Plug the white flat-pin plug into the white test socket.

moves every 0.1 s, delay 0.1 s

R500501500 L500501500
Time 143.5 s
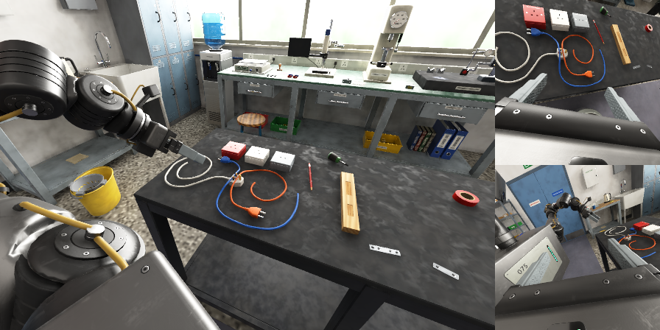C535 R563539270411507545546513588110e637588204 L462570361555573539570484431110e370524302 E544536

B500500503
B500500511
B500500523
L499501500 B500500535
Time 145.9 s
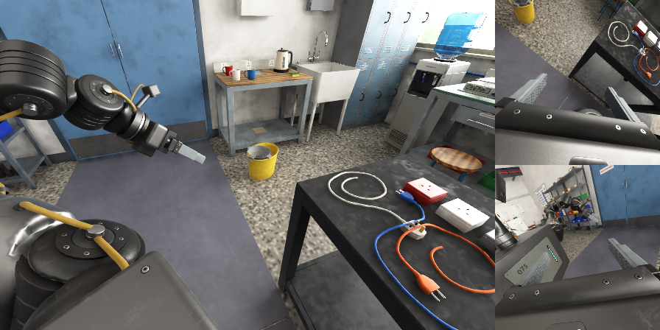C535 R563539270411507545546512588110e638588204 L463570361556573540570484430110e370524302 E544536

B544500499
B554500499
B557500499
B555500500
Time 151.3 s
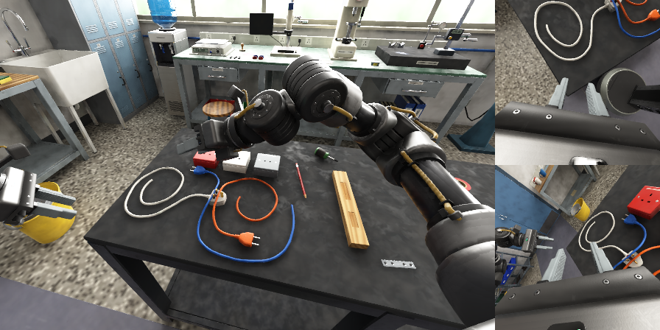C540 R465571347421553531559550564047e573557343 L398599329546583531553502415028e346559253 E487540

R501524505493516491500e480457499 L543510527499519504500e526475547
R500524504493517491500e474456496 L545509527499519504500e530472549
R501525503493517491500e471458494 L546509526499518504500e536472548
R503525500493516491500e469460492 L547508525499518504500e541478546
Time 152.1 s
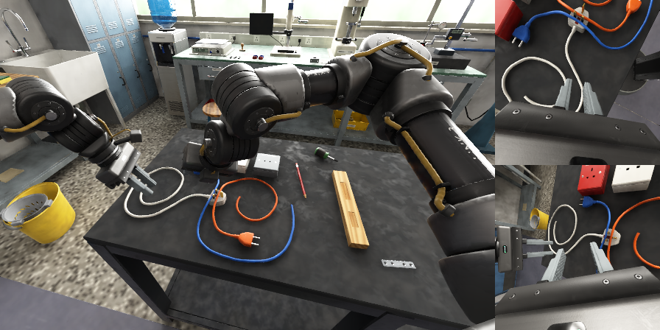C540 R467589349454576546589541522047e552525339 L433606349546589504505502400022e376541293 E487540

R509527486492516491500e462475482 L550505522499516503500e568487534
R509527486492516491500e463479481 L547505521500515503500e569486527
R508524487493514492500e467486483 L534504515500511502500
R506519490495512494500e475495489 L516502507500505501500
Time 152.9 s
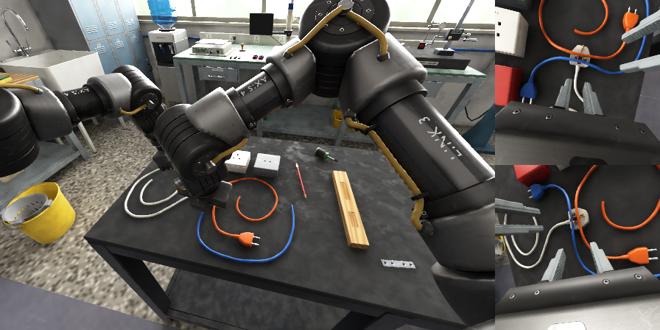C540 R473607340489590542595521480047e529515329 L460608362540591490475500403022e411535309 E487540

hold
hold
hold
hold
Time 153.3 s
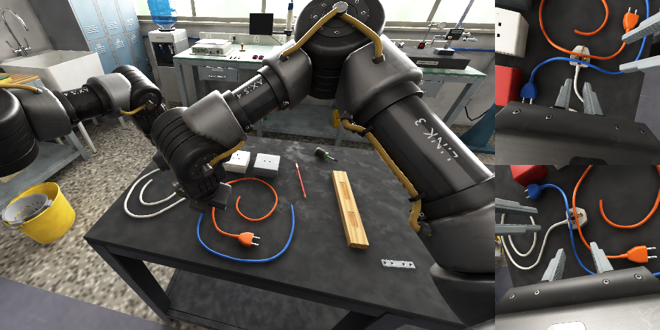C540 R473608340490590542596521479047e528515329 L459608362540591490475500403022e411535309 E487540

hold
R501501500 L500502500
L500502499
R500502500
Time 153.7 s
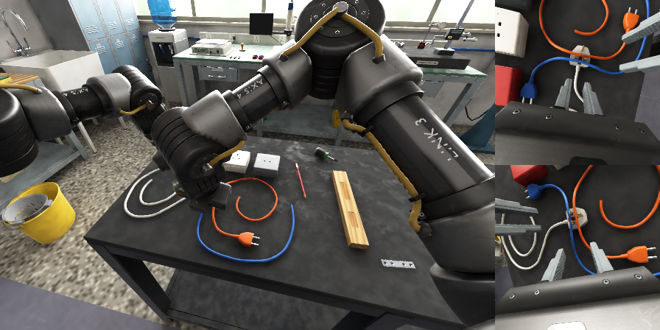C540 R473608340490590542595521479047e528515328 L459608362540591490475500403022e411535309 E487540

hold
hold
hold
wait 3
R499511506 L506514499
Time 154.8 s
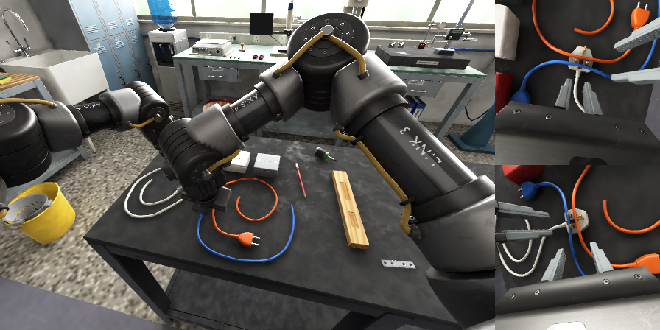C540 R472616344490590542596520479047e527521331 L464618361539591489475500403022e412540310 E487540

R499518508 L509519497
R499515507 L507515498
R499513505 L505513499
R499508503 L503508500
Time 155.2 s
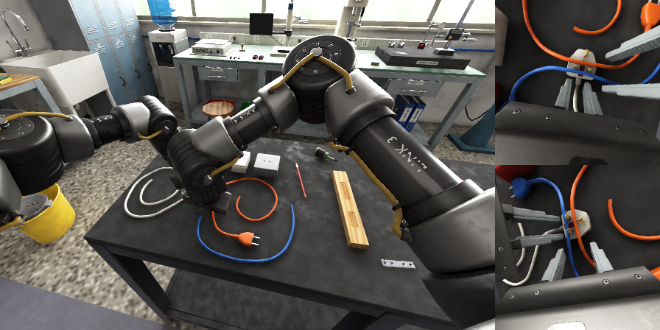C540 R471623347489590542595521479047e527527333 L467625360540591490475500403022e413545311 E487540

hold
L500501499
R500500499500499500460 L500501499501500500478
R500501500500499500460
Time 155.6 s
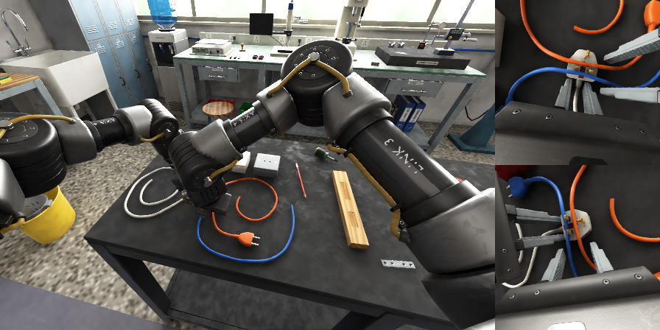C540 R471624348489590542595521479047e527529334 L467626360540591490475500403022e414547312 E487540

R500501500500500500460 L500501500500500500500
R500501500500500500460
R500501500500500500471
hold
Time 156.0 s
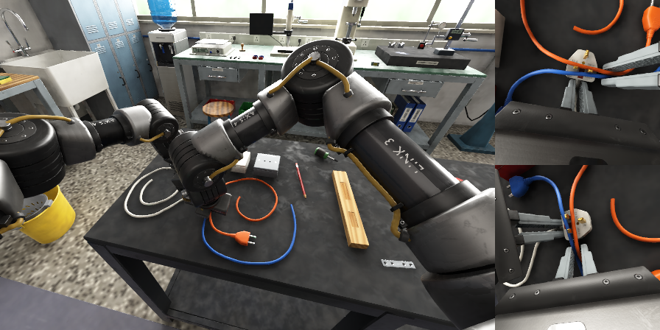C540 R471624348489590542595521480008e527529334 L468626360540591490475500403009e413547311 E487540

hold
hold
R501500500
R504492501500501501500
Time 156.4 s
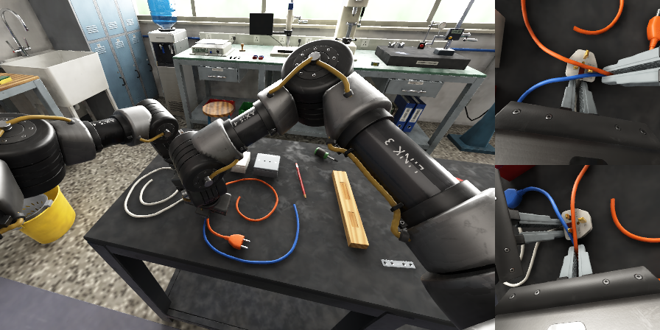C540 R471624348489590542596521480006e527529334 L468626360540591490475500403009e413547311 E487540

R506483503500501503500e513484500
R509477504501500503500
R509477503501500503500
R505486501
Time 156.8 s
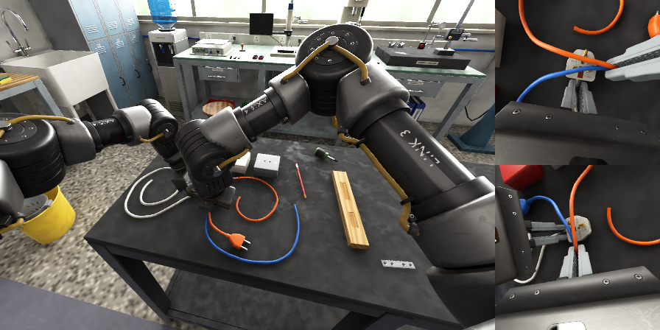C540 R474617349486589543595525480006e531524334 L468626360540591490475500403009e413547311 E487540

hold
R500500500
hold
hold
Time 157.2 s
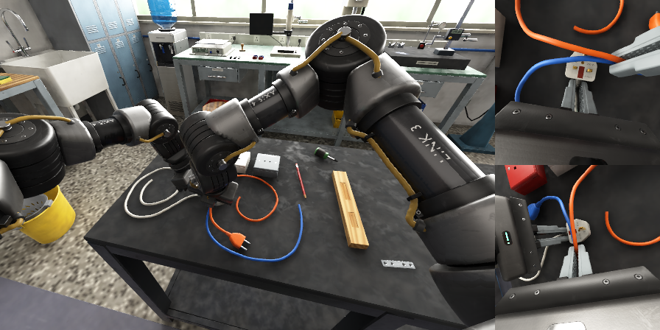C540 R474615349485589543594526479006e534521334 L468626360540591490475500403009e413547311 E487540

L488499503
L476497505
R499503500 L468492507
R499505500 L469488507
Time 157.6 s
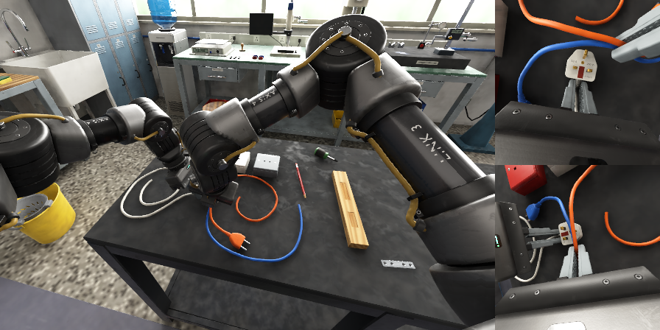C540 R474615349485589543594526479006e534521334 L461626361540591490475500403009e411546311 E487540

R500512500500500499500 L475482506499499499500
R500518500500500497530 L483480504497497497500
R499522500500500497500 L492480502494495493500
R499520501500500497500 L498483501492493490500
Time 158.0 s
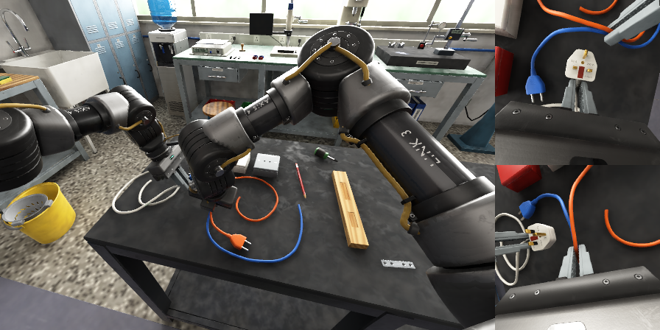C540 R474620349487589543595523479015e532525334 L452618364543590489478499402009e408542310 E487540

R500513499 L503484500491491487500
R501502498 L506485500490490486500
R503488494 L505486499490490486500
R505478492501499502500 L505485500490490486500
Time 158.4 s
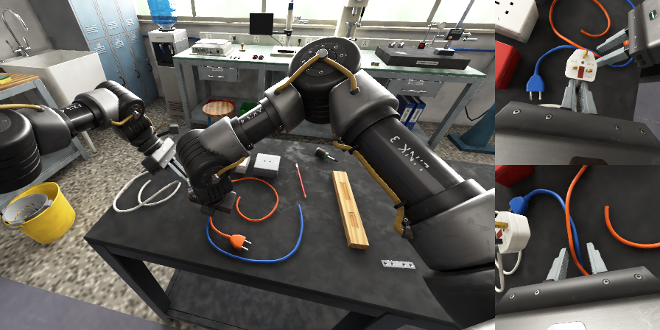C540 R474623349489590543595521479036e530528334 L453611364560579484489488401009e408543309 E487540

R506473493503498506500e518476497 L505484500490489486500
R506473498504496509500 L505485500490490486500
R505476505505495512500 L505486500490490486500
R504480511507494515503 L505485501490490486500
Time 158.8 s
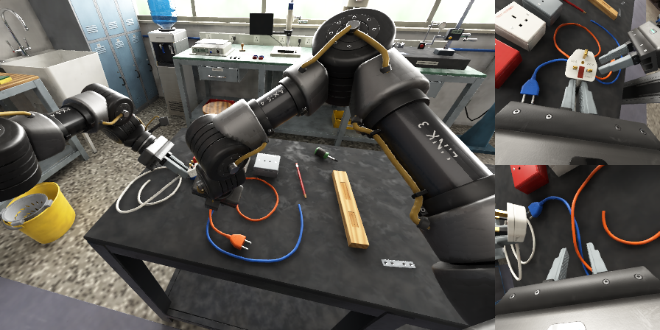C540 R476613347481587545594529483036e536520334 L455605364574565484499477403009e405546309 E487540

R503483513508493517500 L504485502489490486500
R502484513507493517500 L504484502490490486500e484515494
R502483513507493517500 L504485501490490486500e479519492
R502482513508493517500 L504485501490490486500e476523489
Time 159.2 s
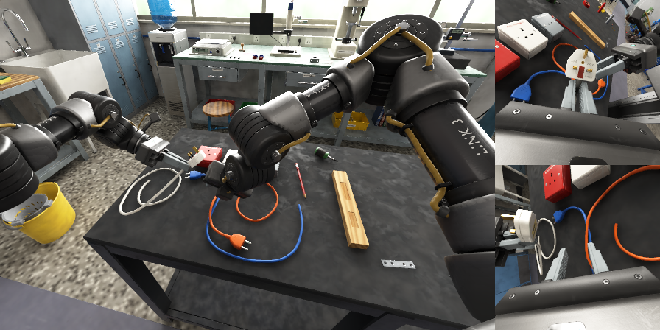C540 R477605351459576551586550495039e555521338 L457598365587547487507463408009e399552307 E487540

R503482512508492518500 L504485502490490486500e479526489
R503481512508492518504 L504484502490489486500e480532489
R502481513508493518500 L503484503490489486500e483535487
R498481512508493517506 L502484502490490486500
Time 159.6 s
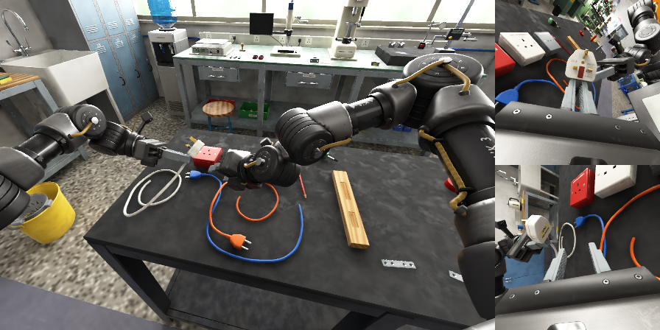C540 R478596357435555553569571512043e579534340 L458591365596526497512446417009e391563303 E487540

R494481512508492517500 L501484502490490485500
R492481511508492517505 L502484503490490485500
R491481512508492518500 L502484503490489485500
R491480511508492519506 L502484503490489486500
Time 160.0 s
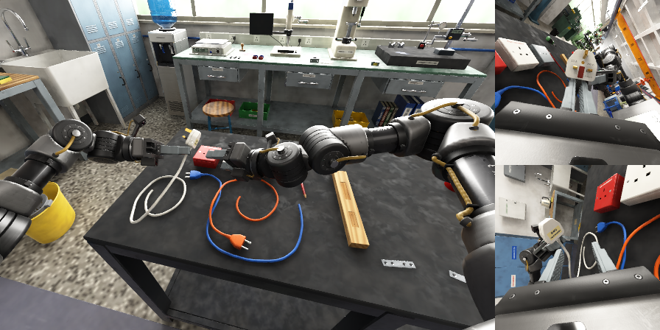C540 R476588362420532550549583526053e595551338 L459584367599507508511432427009e386578297 E487540

R491479511508493518500e507531495 L501484503490490486500
R490479510508493518505e501527497 L501484503490490485500
R490479510508492518500e497525498 L501484503490490485500
R492481510508492518504e493525499 L501486503491490486500
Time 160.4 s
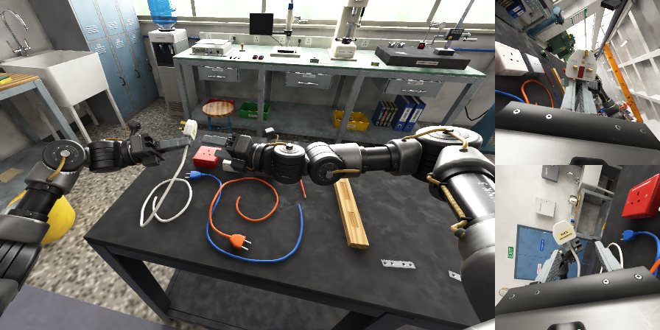C540 R473579367410506544525589539064e599564336 L460577368597490523506421439009e386594290 E487540

R493483508507493516500 L500488503493492489500
R494487506506495513500 L500493502495494492500
R495490504504496509500 L500496501497497496500
R497494502503497506500 L500499500499499498500
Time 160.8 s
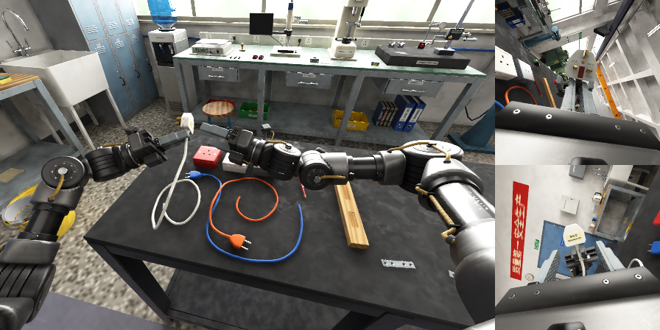C540 R470573370408484536504587548068e596573335 L460573369592479535501415447009e390606285 E487540

R499498501
hold
hold
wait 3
R499501499
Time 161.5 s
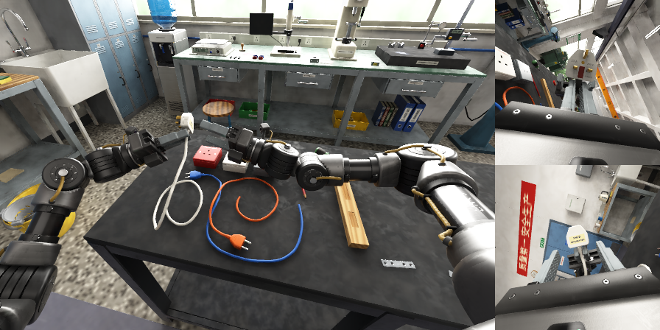C540 R470571371408480533500587550068e595575335 L460573369591479535500415447009e391607285 E487540

hold
hold
hold
R489499505500501500500
R478496509501502499500
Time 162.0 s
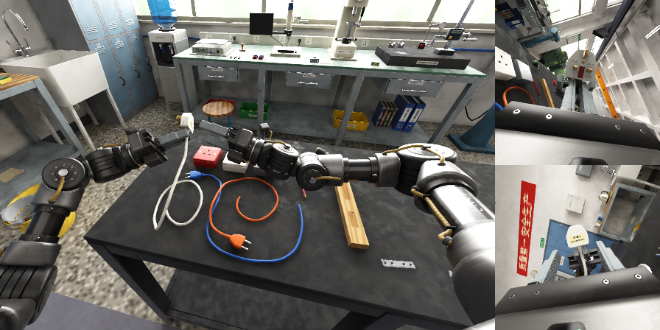C540 R470571371408480533500587550068e595575335 L460573369591479535500415447009e391607285 E487540

R474495509
R477496508501501499500
R483497507
R487498505
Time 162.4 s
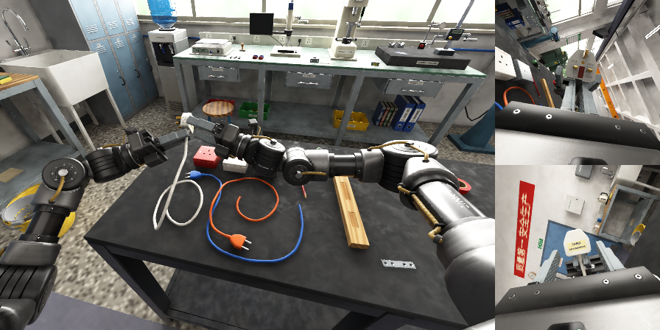C540 R461570374408481535501586551068e586575338 L460573369591479535500415447009e391607285 E487540

R493500503
hold
R500500500
R500500499500501500460
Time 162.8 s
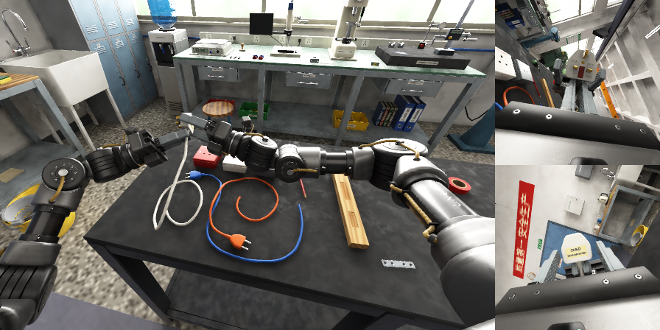C540 R457569376408481535502586551068e582574339 L460573369591479535500415447009e391607285 E487540

R500501499500501500460
R500501499500500500460
R500501500500500500460
R501501500500500500490
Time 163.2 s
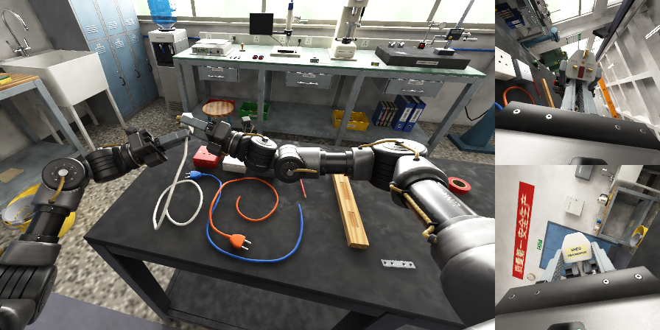C540 R457569376409481536502586551049e582575339 L460573369591479535500415447009e391607285 E487540

R501501500500500500490
R500501500500500500490
R500501500
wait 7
R501501500
hold
hold
L500501499500500500517
hold
hold
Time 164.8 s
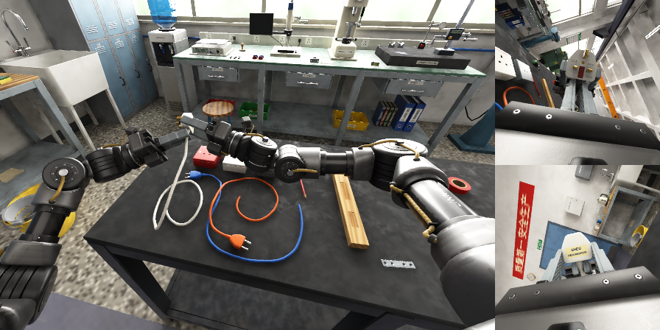C540 R457569376409481536502586551049e582575339 L460573369591479535501415448009e391607285 E487540

hold
R500500500 L500501500
hold
R500500501500500499500 L492501497
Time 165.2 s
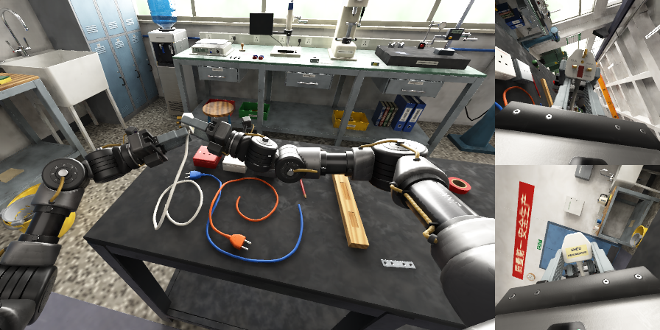C540 R457569376409481536502586551049e582575339 L460573369591479535500415448026e391607285 E487540

R499501502499500498500 L474500489
R498503505498501495500e499486503 L457498482
R497505510496503491500 L450491478
R496506515495505487500 L452484477
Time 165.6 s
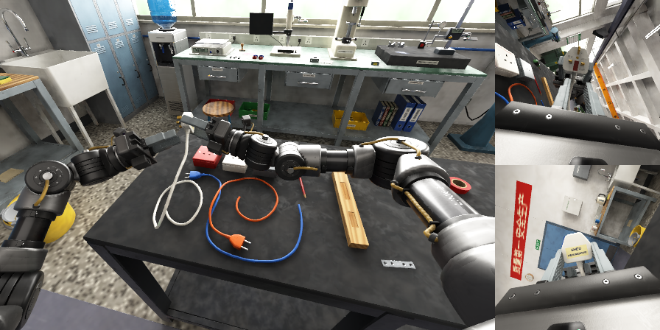C540 R457569377408484536505586550049e582572340 L450572365591479535501415448026e385607280 E487540

R497507519494506485500 L456478477
R498508522493507483500 L457474477e475488484
R499509521493507482500 L457474477e477487485
R501510520493508482500 L456473476
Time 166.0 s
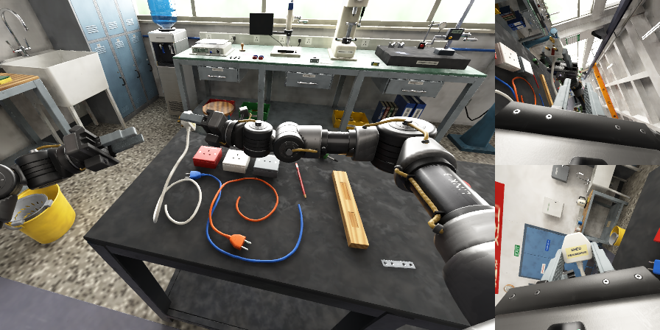C540 R456572384410505544526587542049e580561342 L431564356591479535501415448026e373603273 E487540

R504511518493508482500 L457473476
R507512517493507482500 L462476479
R509513516492507482500 L472482485
R511514515492507483500 L483490491
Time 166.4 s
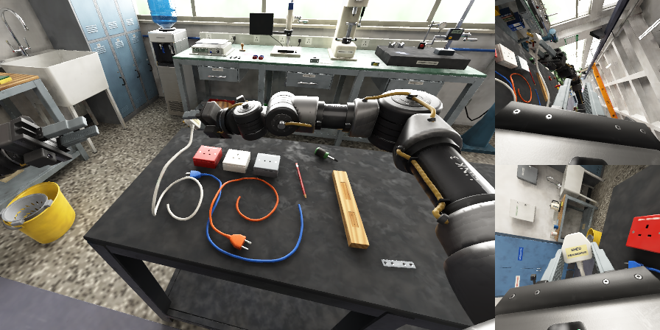C540 R457576392420531551551581530049e574548343 L414553347591479535501415448026e363596266 E487540

R512514514493507482500 L493496496
R514516512493507482500
R516516510493508482500
R518517508493508483500
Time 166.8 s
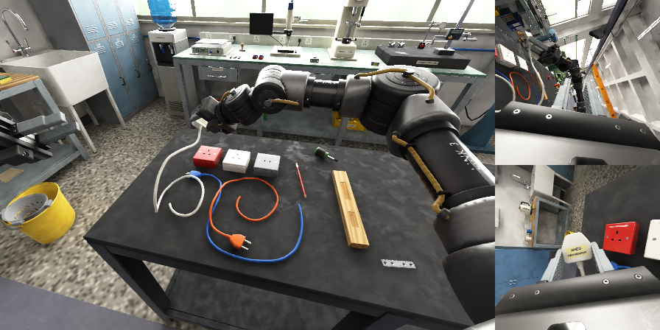C540 R462582398436555554572568516049e566538342 L410550344591479535501415448026e361594264 E487540

R519518507493507482500e473480495
R521519506493507482500
R521518505493507482500
R522520503493507483500
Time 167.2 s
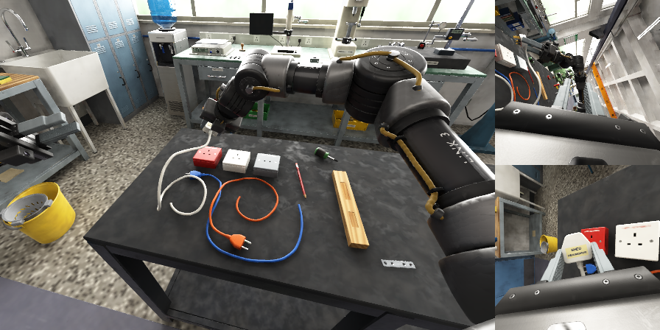C540 R469589401457573553587549502049e555531341 L410550344591479535500415447026e361594264 E487540

R523521502493507483500
R524523501493507482500
R524523499493507482500
R523522498493507483500
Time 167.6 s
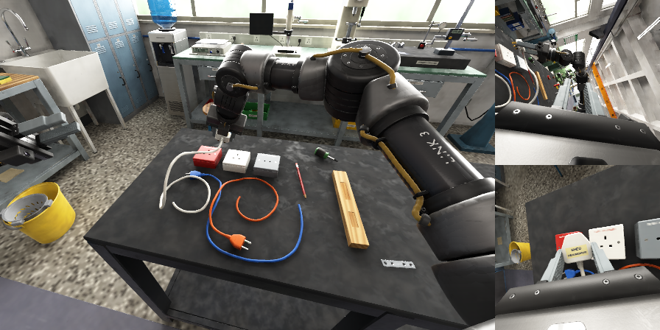C540 R479597403482586548596526489049e543529339 L410550344591479535500415447026e361594264 E487540

R521519498494506485500
R517515498496504489500
R512510498497503492500
R507506499498502495500e487501495
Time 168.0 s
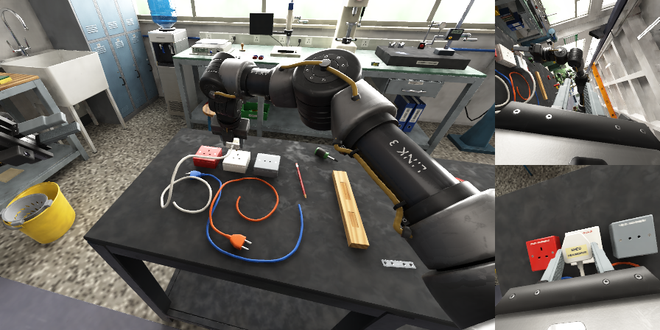C540 R488605402504591541598505480049e532533336 L410550344591479535500415448026e361594264 E487540

hold
R501501500
hold
hold
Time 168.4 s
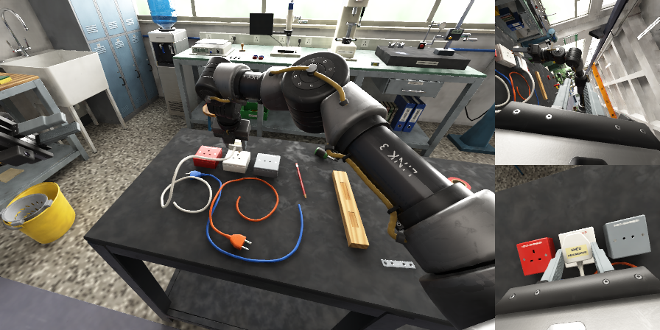C540 R489606402509592539598500478049e528533335 L410550344591479535500415447026e361594264 E487540

hold
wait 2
R500502499
R500504499
R499506498
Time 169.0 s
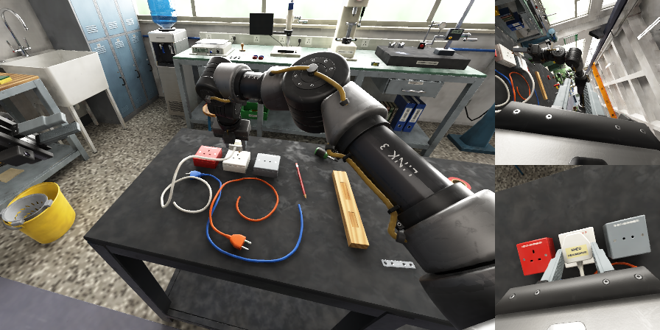C540 R489606402509592539598500478049e528533335 L410550344591479535500415447026e361594264 E487540

R499507498501500500500
R499507498
R500507498
R500507498
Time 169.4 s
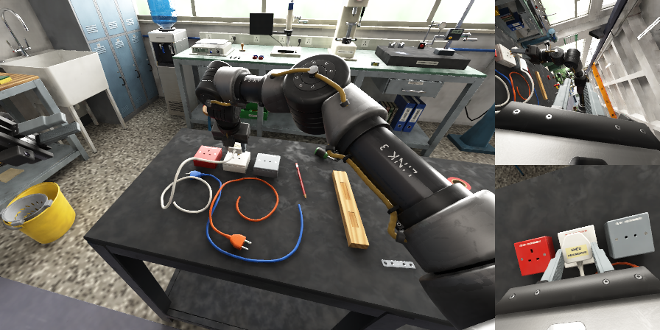C540 R489608401509591540598500478049e529534336 L410550344591479535500415447026e361594264 E487540

R500507499
R500506500
R500506500
R500506500
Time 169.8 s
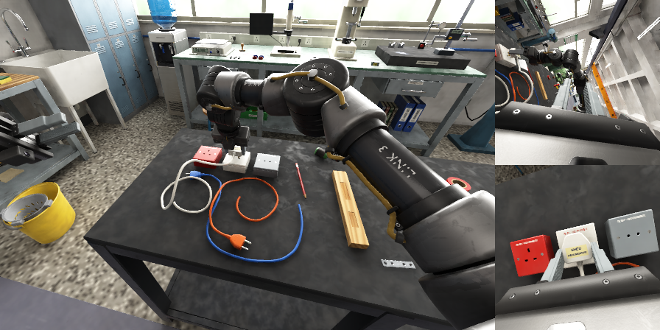C540 R489611401509591540598500478049e529536336 L410550344591479535500415447026e361594264 E487540

R500507500
hold
hold
hold
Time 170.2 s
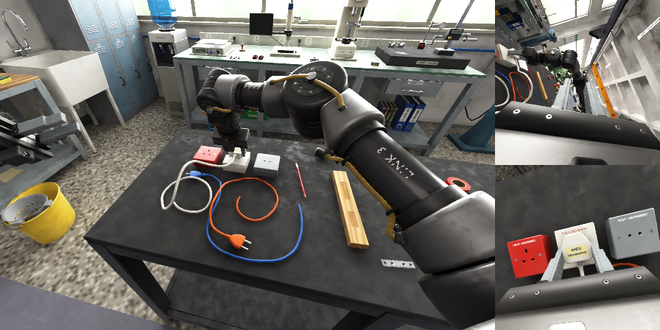C540 R489613401509591540598500478049e529536336 L410550344591479535500415447026e361594264 E487540

R500506500
R500510500499500500500
R500512500498500500500
R500514500
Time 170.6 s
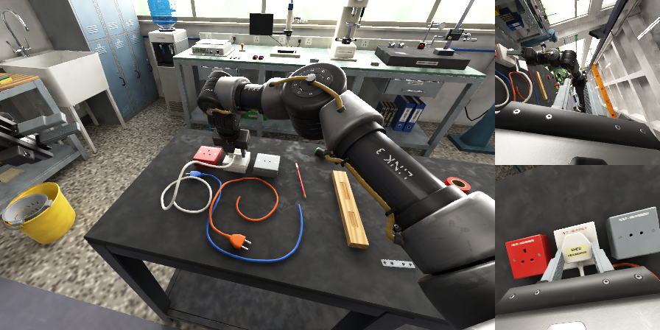C540 R489614401509591540598500478049e529537337 L410550344591479535500415447026e361594264 E487540

R500516500497500501500
R500518500
R500520500
R500522500496499500500
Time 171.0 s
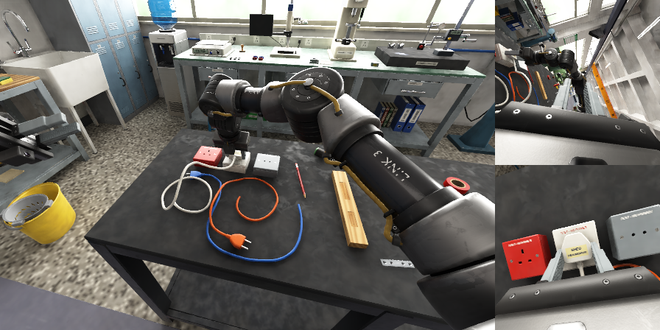C540 R489616401508591539598501478049e528539338 L410550344591479535500415447026e361594265 E487540

hold
R500519500
hold
hold
R500513500498500501500
